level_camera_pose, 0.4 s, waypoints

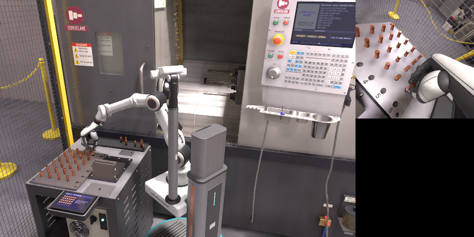R -582 947 1651, 9 100 0, -100 9 -4, 5, tips 22 53 176, 33 79 178, 8 78 177, -14 61 80, -31 59 73. Base. Camera 1863, 0 40 92, 100 -1 0
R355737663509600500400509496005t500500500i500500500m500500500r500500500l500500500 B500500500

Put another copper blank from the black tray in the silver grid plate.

R355739663511599501401511496000t501513496i499492497m500494497l501500500
